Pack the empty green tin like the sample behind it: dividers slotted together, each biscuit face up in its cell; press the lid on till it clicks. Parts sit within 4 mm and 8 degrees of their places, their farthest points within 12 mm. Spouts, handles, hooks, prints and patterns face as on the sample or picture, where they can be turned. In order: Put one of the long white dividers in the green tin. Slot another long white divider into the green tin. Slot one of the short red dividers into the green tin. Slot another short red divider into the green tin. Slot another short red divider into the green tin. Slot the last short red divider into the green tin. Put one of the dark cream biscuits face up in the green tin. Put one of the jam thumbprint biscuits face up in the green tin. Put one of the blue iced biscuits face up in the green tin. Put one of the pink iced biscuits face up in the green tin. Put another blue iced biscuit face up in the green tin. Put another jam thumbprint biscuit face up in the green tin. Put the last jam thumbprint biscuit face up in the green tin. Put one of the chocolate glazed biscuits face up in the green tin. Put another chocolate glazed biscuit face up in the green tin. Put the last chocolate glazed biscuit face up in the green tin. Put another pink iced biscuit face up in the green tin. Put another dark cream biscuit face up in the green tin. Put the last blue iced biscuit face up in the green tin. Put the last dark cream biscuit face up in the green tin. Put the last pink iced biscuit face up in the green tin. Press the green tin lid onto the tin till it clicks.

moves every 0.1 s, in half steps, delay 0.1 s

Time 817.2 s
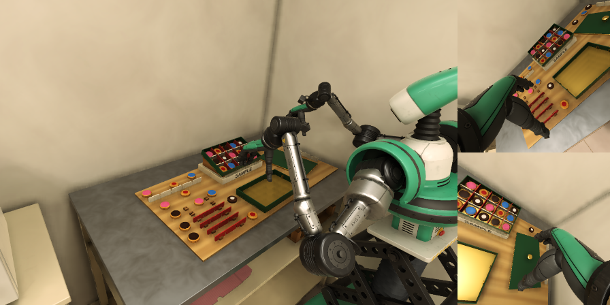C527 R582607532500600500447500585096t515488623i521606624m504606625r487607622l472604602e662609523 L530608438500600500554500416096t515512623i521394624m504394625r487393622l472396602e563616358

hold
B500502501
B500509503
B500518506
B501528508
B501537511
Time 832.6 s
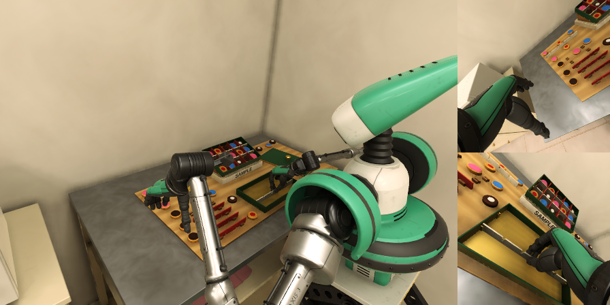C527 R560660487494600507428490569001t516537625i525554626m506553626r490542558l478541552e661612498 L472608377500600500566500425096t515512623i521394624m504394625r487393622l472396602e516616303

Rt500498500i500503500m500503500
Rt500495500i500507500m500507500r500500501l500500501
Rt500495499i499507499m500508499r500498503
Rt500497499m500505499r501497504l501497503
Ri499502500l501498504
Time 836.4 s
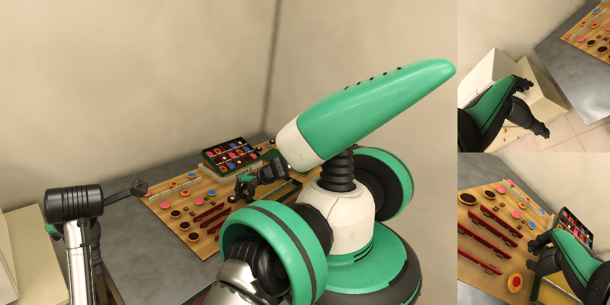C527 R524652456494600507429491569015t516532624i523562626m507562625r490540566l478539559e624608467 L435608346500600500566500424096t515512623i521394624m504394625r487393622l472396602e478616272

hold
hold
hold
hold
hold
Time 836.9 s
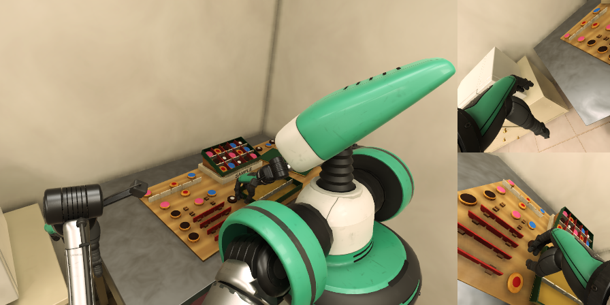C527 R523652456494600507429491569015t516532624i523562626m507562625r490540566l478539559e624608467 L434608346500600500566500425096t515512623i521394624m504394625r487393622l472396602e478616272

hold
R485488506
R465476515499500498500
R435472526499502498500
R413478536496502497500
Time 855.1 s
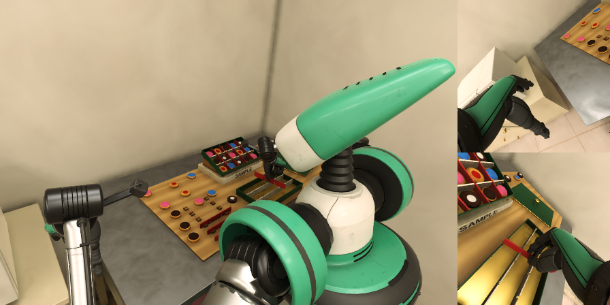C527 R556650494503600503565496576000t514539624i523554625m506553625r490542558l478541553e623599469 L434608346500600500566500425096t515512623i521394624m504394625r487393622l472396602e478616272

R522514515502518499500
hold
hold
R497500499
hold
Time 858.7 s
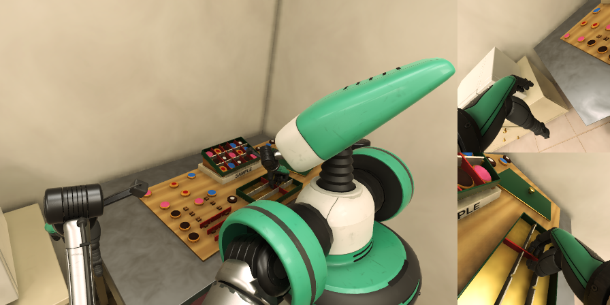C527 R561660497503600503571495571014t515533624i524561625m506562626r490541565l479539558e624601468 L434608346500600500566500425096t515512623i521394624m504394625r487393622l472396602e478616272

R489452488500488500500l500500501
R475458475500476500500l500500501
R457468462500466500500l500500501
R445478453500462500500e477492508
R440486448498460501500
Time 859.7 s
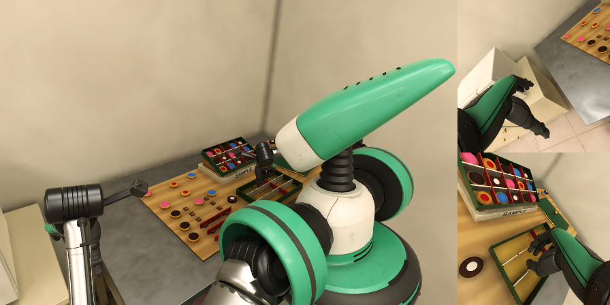C527 R538648477501600503522497598014t515533624i524562625m506562626r490540566l479539559e615600471 L434608346500600500566500425096t515512623i521394624m504394625r487393622l472396602e478616272

R443498449500460500500e464496506
R443498449500460500500e462498505
R443500449498460501500e462502502
R440500448498460501500e462502502
R442502447498460501500e462502500
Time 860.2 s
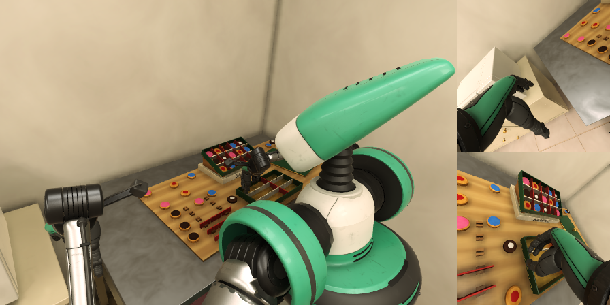C527 R525648466500600503490497599014t515533624i524562625m506562626r490540566l479539559e607599472 L434608346500600500566500425096t515512623i521394624m504394625r487393622l472396602e478616272

R443504449498460501500e462502500
R441504450498460501500
R441506450497458499500
R443508449497458499500
R443512449498460501500
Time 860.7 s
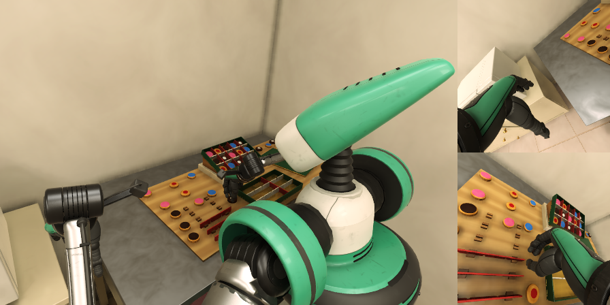C527 R508650451500600500452499588014t515533624i524562625m506562626r490540566l479539559e595600472 L434608346500600500566500425096t515512623i521394624m504394625r487393622l472396602e478616272

R444516451500462500500e460504494
R452520458500466500500e468502495
R467520473498474501500
R482516484498484501500
R494508494
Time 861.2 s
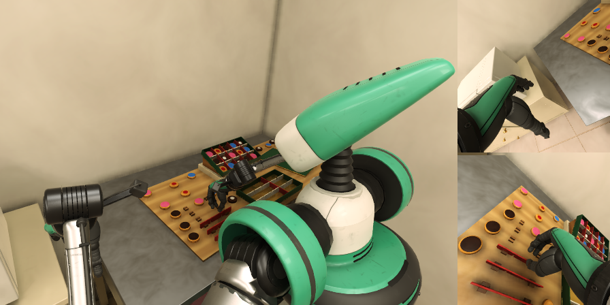C527 R498654442500600500432500573014t515533624i524562625m506562626r490540566l479539559e588602470 L434608346500600500566500425096t515512623i521394624m504394625r487393622l472396602e478616272

hold
hold
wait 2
R502504499505500504500
R503510496508500507500
R504522495
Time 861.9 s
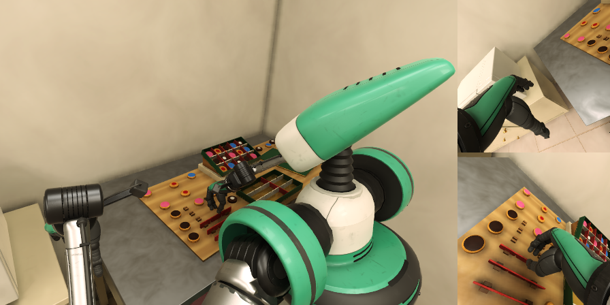C527 R498655442498600502431498572014t515533624i524562625m506562626r490540566l479539559e588603470 L434608346500600500566500425096t515512623i521394624m504394625r487393622l472396602e478616272

R501528497
R500530500501500502500
R500528500
R501518502
hold
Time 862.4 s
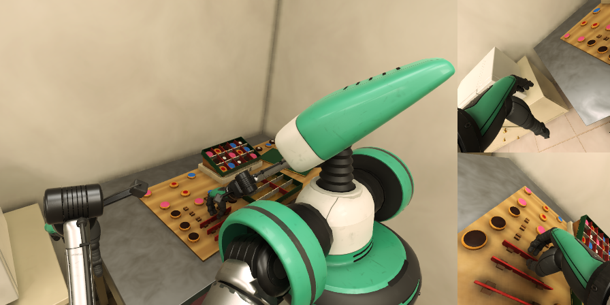C527 R498662442496600504431495572014t515533624i524562625m506562626r490540566l479539559e588606470 L434608346500600500566500425096t515512623i521394624m504394625r487393622l472396602e478616272

hold
Rt500502500i500498500m500497500
Rt500504500i500495500m500495500
Rm500495500
Rt500503500i500495500m500494500
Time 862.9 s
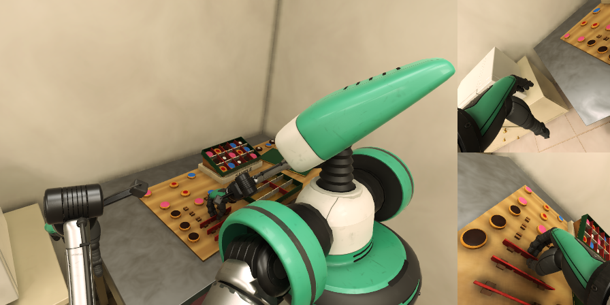C527 R498662442496600504431495572007t515536624i524558625m506557626r490540566l479539559e588606470 L434608346500600500566500425096t515512623i521394624m504394625r487393622l472396602e478616272

Rt500503500i500495500m500494500
Rt500503500i500495500m500495499
Rt500504500i500495500m500499499
Rt500503499i499499499m500498498
Rt501505498i499498498m500496498r500500497l500501498
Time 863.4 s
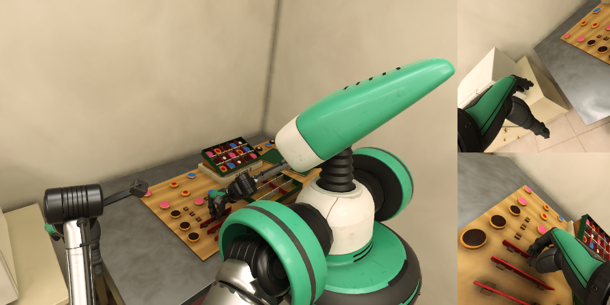C527 R498662442496600504431494572000t515538625i524553626m506553625r490540566l479539559e588606470 L434608346500600500566500425096t515512623i521394624m504394625r487393622l472396602e478616272

Rl501500497
Rt501507498i499497499m499495499l501501497
Rr500500497l501501498
Rl500500498
Rr500500497l500500498
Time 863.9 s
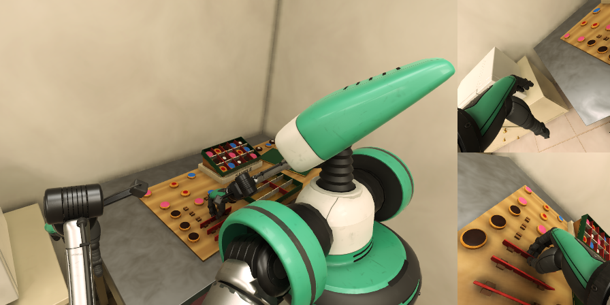C527 R498662442496600504431494572000t515538624i523553625m506552626r491541561l479540555e588606470 L434608346500600500566500425096t515512623i521394624m504394625r487393622l472396602e478616272

R500490500
R502472499
R504456503500504500500t500506498i500497499r499501499l500501499e497476504
R508452507500512500500
R517460514500522500500
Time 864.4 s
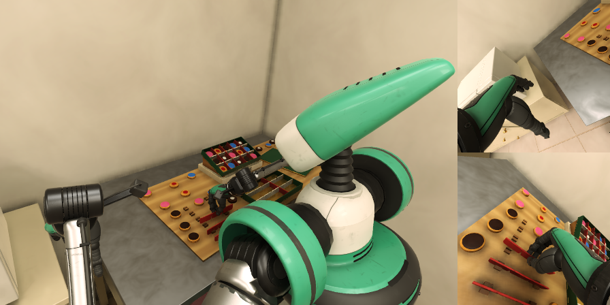C527 R499655443496600504434494575000t515538624i524553625m506552626r490541559l479541553e588602470 L434608346500600500566500425096t515512623i521394624m504394625r487393622l472396602e478616272

R529472523499532498500
R538482532499540498500
R540486535500542500500
R541490534500542500500
R541492533500540500500e510496501
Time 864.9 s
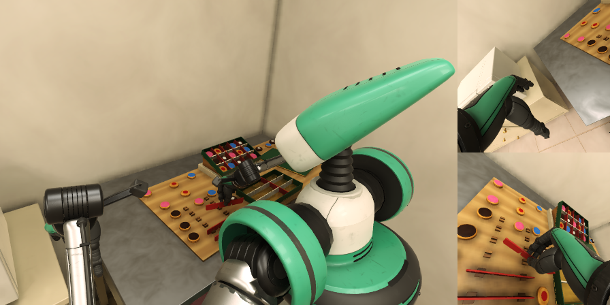C527 R507650450497600504461495592000t515538624i524553625m506552626r490541559l478541553e591602471 L434608346500600500566500425096t515512623i521394624m504394625r487393622l472396602e478616272

R541494533502540499500
R540496535501542497500
R541496537499542498500e508482502
R540498535500542500500e510462506
R540496535500540500500e510452506
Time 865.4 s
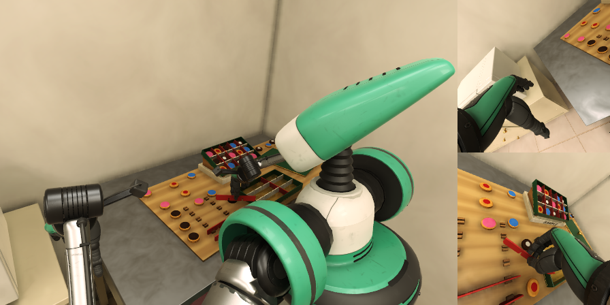C527 R518649459499600505496495600000t515538624i524553625m506552626r490541559l478541553e594598472 L434608346500600500566500425096t515512623i521394624m504394625r487393622l472396602e478616272

R541498534499540498500e509458504
R542498536499542498500e511458503
R541500534500542500500e510458501
R540500535500540500500e512458500
R540502535500540500500e511462499
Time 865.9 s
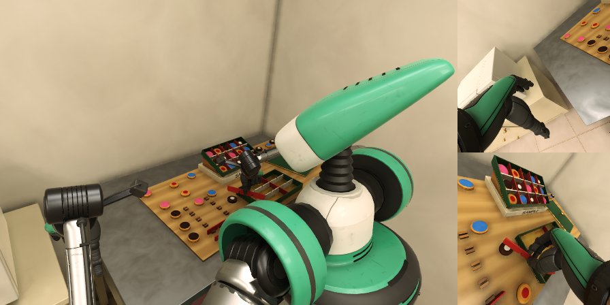C527 R528649467501600505531495595000t515538624i524553625m506552626r490541559l478541553e597588472 L434608346500600500566500425096t515512623i521394624m504394625r487393622l472396602e478616272

R540502535501542497500e508460498
R541504534501542497500e508466498
R541506534500540500500e510472497
R540510535500540500500e512476498
R534512529500536500500e508484498
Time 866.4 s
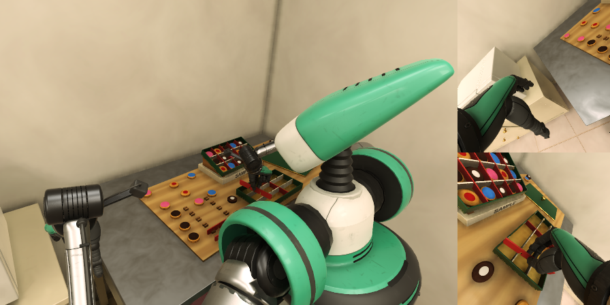C527 R538651476503600504562495578000t515538624i524553625m506552626r490541559l478541553e600580472 L434608346500600500566500425096t515512623i521394624m504394625r487393622l472396602e478616272

R524514519499526498500e502496499
R513510511500516500500
hold
hold
hold
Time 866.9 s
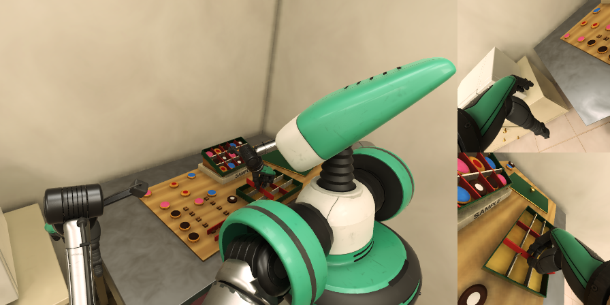C527 R542653479503600504572495569000t515538624i524553625m506552626r490541559l478541553e600580472 L434608346500600500566500425096t515512623i521394624m504394625r487393622l472396602e478616272

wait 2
R500504500500496496500
R500508500498494492500
R499512498498494492500
R499512498499496494500
R500516500
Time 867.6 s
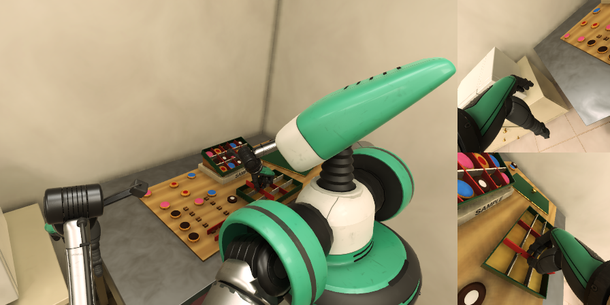C527 R542655479508600503569492572000t515538624i524553625m506552626r490541559l478541553e598580472 L434608346500600500566500425096t515512623i521394624m504394625r487393622l472396602e478616272

R500518500
R500520500
R502522499
R502522499
R500520500
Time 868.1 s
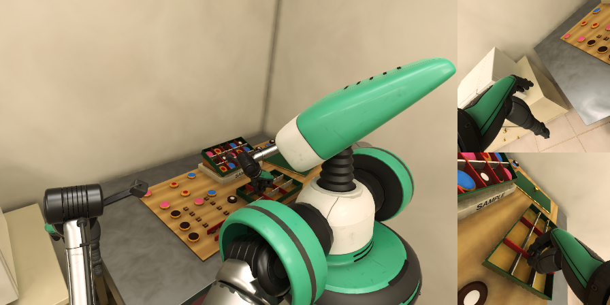C527 R542660479509600503569492572000t515538624i524553625m506552626r490541559l478541553e597583472 L434608346500600500566500425096t515512623i521394624m504394625r487393622l472396602e478616272

R500512500
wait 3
Rt500505499i499498500m500497499r500501499
Rt500502500i500499500m500499500r500501500
Rt500499500i500501500m500501500r500499500
Rt500499500m500501500r500499500
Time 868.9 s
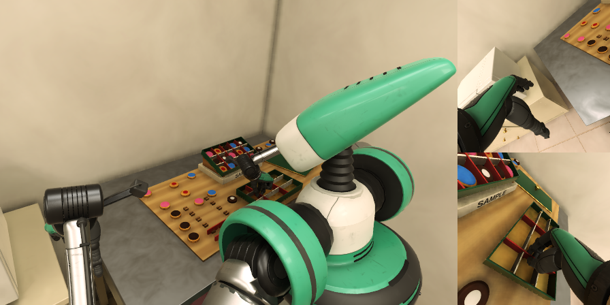C527 R542661479509600503569492572001t515537625i524553626m506552626r490541559l478541553e596583472 L434608346500600500566500425096t515512623i521394624m504394625r487393622l472396602e478616272

Rt500498500i500502500m500502500
Rt500497500i500503500m500503500
Rt500494500i500507500m500507500r500500501l500500501
Rt500496500m500508500r500500502l500498503
Rt500499500m500506499l501498503
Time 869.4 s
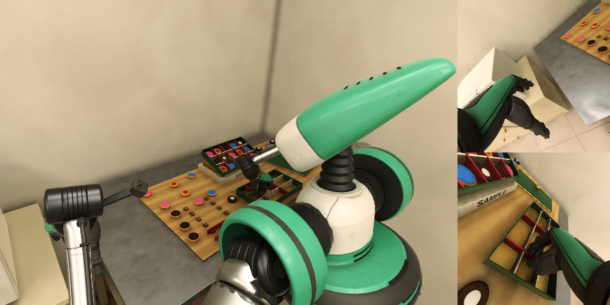C527 R542661479509600503569492572013t515532624i524560625m506559626r490541560l478540554e596584472 L434608346500600500566500425096t515512623i521394624m504394625r487393622l472396602e478616272

Ri500502500r500500502l501499503
R500496500r500500502l501499502
R500480500r500500502l500500502
R499464498500498500500r500500502l500500502
R496456493500490500500r500500502
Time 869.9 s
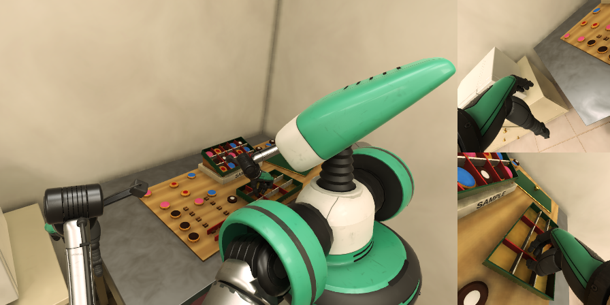C527 R542658479509600503569492572015t515532624i524562625m506562625r490541563l479539558e597582472 L434608346500600500566500425096t515512623i521394624m504394625r487393622l472396602e478616272

R491458487498482501500r500500502e505476497
R479468475498472501500r500500502l500500501e498476496
R472478465499466503500e494482497
R466484459499462503500e489488497
R468492458499460503500e486488496
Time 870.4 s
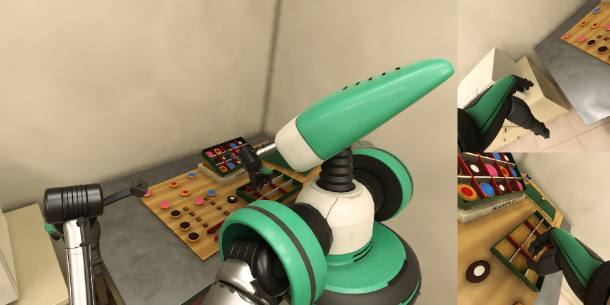C527 R536651472506600504550493587015t515532624i524562625m506562625r490541566l478539559e597577471 L434608346500600500566500425096t515512623i521394624m504394625r487393622l472396602e478616272

R466494459498460501500
R466494459498460501500
R465496457498460501500
R465496457497460504500
R466498459496460502500
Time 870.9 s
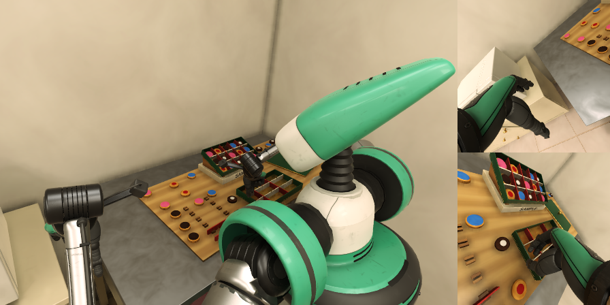C527 R528650462504600505517495598015t515532624i524562625m506562625r490541566l478539560e593575470 L434608346500600500566500425096t515512623i521394624m504394625r487393622l472396602e478616272

R466498459498460501500
R466500459498460501500e484490495
R465500457496460502500
R466500459496460502500
R466500459498460501500
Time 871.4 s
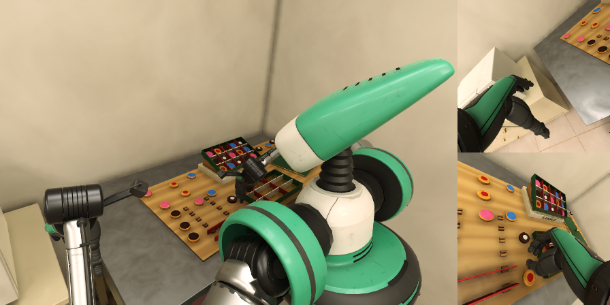C527 R519649451501600503482497598015t515532624i524562625m506562625r490541566l478539560e590574470 L434608346500600500566500425096t515512623i521394624m504394625r487393622l472396602e478616272

R468504458498460501500
R466504459498460501500e487498498
R466506459496460502500e485496494
R466508459496460500500
R467512461497460499500
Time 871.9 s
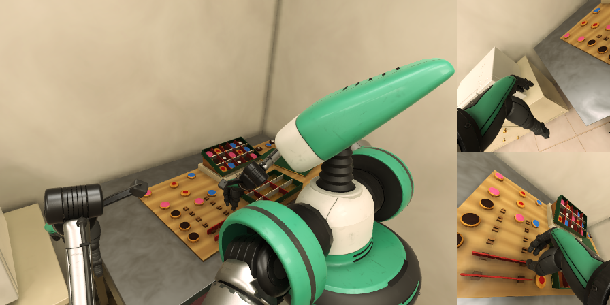C527 R510651441500600501449499586015t515532624i524562625m506562625r490541566l478539560e586573469 L434608346500600500566500425096t515512623i521394624m504394625r487393622l472396602e478616272

R469516464497462499500
R477516474498470501500
R486514483498480501500
R496508493498490501500
hold
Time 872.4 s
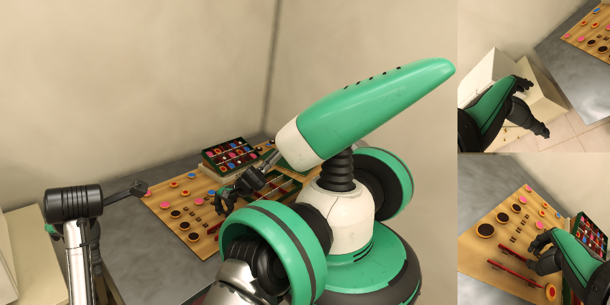C527 R505654435501600500431500572015t515532624i524562625m506562625r490541566l478539560e583576468 L434608346500600500566500425096t515512623i521394624m504394625r487393622l472396602e478616272

R500500500
hold
hold
hold
R502504499505500504500
R501510497508502507500
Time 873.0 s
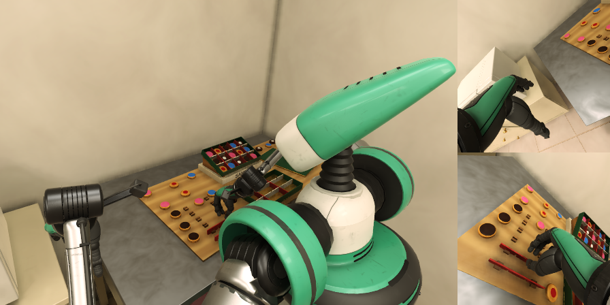C527 R505655435500600500431500572015t515532624i524562625m506562625r490541566l478539560e583576469 L434608346500600500566500425096t515512623i521394624m504394625r487393622l472396602e478616272

R500520496m500499500e486508499
R499528498504500503500e485510497
R497532499501500502500e488514500
R498528501e490514499
R500518500
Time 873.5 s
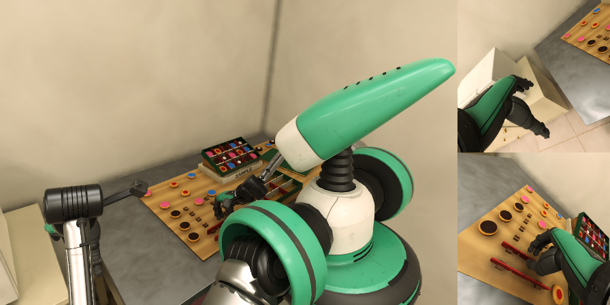C527 R504661434497600504431495573014t515532624i524562625m506561625r490541566l478539560e580579468 L434608346500600500566500425096t515512623i521394624m504394625r487393622l472396602e478616272

hold
R502500499
Rt500503500i500497500m500498500
Rt500505500i500495500m500496500
Rt500505500i500495500m500495500
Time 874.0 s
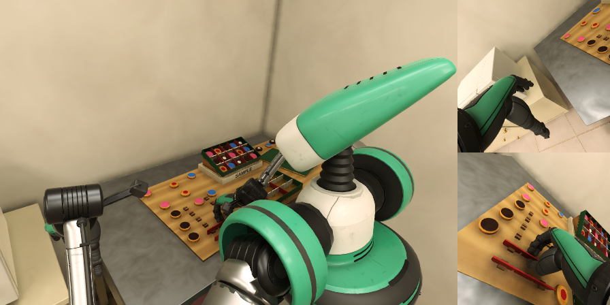C527 R504662435497600504432495573010t515535624i524559626m506559625r490541566l478539560e580579468 L434608346500600500566500425096t515512623i521394624m504394625r487393622l472396602e478616272

Rt500505500i500494500m500495500
Rt500505500i500494500m500495500
R500500500t500505500i500494500m500495500
Rt500502499i499498499m500499500
Rt501507497i499496498m500498498r500500499l501501499
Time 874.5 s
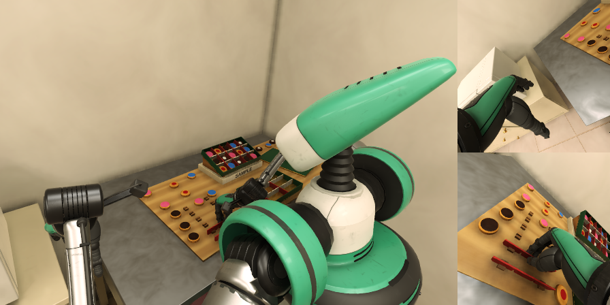C527 R504662435496600504432495573000t515538625i524553627m506554626r490541566l478539560e580579468 L434608346500600500566500425096t515512623i521394624m504394625r487393622l472396602e478616272

Rt501508497i499496498r500500497l501500497
Rt501509497i499499498l501500497
Rt501508498m500499500r500500497
Ri499498498r500500497l500500498
hold
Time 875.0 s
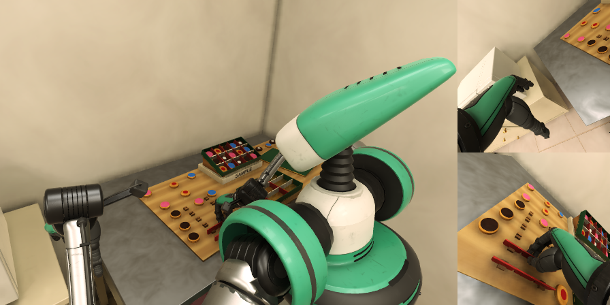C527 R505662435497600504432495573000t515540624i523554626m506554625r490540562l479539556e580579468 L434608346500600500566500425096t515512623i521394624m504394625r487393622l472396602e478616272

Ri499495499r500500497l500501498
R500488500
R500470500
R502456504500504500500r500501499l500501499
R507450510500510500500
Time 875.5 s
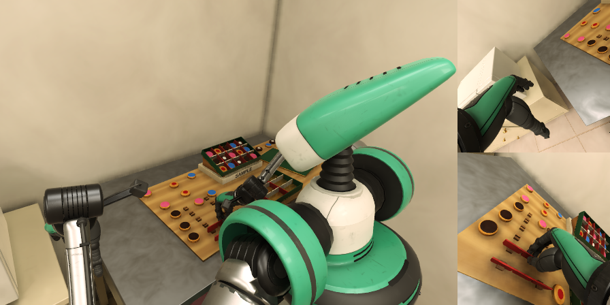C527 R505657435497600504432495573000t515539625i523553626m506555626r490541559l479540554e581577468 L434608346500600500566500425096t515512623i521394624m504394625r487393622l472396602e478616272

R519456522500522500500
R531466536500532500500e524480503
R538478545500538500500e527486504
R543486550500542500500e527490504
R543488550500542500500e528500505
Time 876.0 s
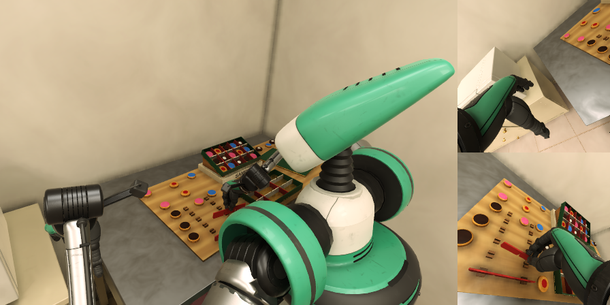C527 R512649444497600504454495589000t515540625i523553626m506555626r490541558l478541553e588573469 L434608346500600500566500425096t515512623i521394624m504394625r487393622l472396602e478616272

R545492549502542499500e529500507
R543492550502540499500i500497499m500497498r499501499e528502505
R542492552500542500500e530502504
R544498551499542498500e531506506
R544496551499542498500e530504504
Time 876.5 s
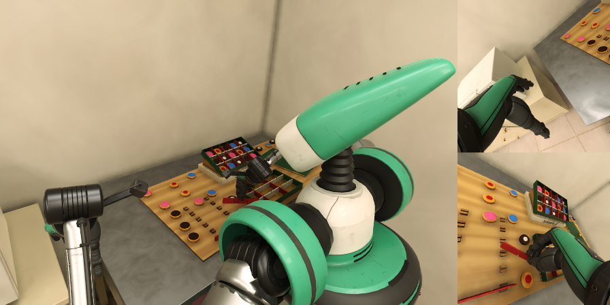C527 R523648456499600505489495599000t515542624i524552626m506553624r490542558l478541553e596574470 L434608346500600500566500425096t515512623i521394624m504394625r487393622l472396602e478616272

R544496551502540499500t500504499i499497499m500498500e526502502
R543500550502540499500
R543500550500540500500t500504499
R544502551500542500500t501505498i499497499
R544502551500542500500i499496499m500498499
